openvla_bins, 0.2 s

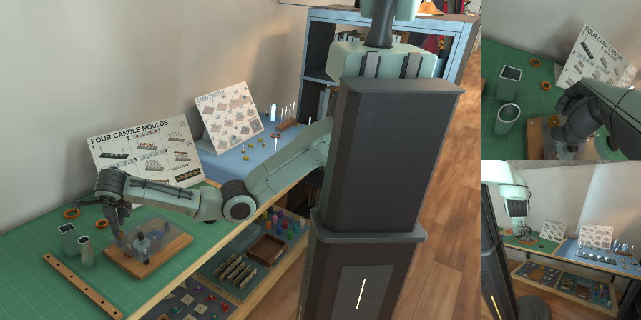R -388 209 1110, -4 88 48, -25 -47 85, 34, tips 19 29 149, 31 82 150, 8 83 150, -13 48 80. Base. Camera 821, 3 -88 -47

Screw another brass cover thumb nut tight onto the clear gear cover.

128 115 121 128 128 128 74 128 128 128 128 128 128 128 128 128 128 128 128 128 128 128
